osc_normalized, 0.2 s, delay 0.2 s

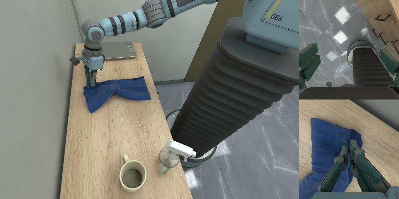R 389 -594 867, 21 -7 -97, -34 -94 -1, 2. L 552 212 1004, 0 0 -100, 0 -100 0, 120. Camera 716 -206 1374, -59 -18 -79, -44 89 13

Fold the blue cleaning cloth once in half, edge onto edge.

[0.000, 0.000, 0.000, 0.000, 0.000, 0.000, 0.95, 0.000, 0.000, 0.000, 0.000, 0.000, 0.000, -1.00]
